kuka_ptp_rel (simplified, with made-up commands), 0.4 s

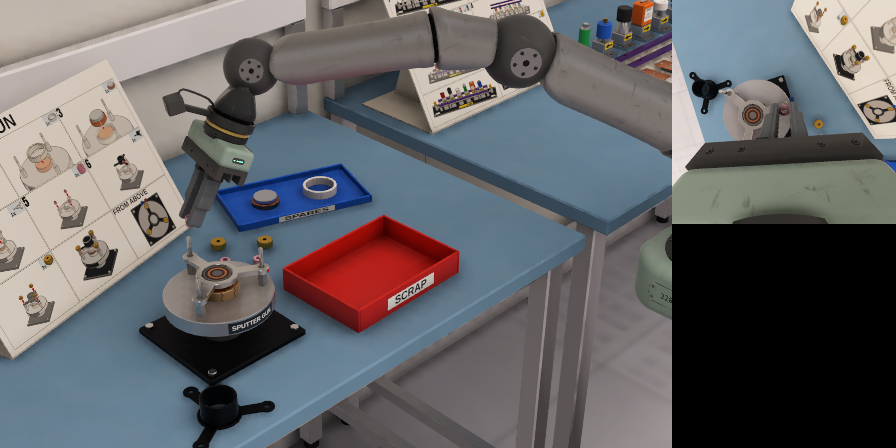R joints 40 56 3 41 12 58 -30, 685 -460 1027, 46 -10 -88, -22 -98 0, 14. Torso joints 494. Base. Camera 1445 669 1810, -58 -63 -51, -73 68 -2

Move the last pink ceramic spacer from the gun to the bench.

PTP_REL {A1 7.97, A2 -7.72, A3 4.37, A4 18.20, A5 2.55, A6 -7.50, A7 -13.40}
GRIP(0.0)
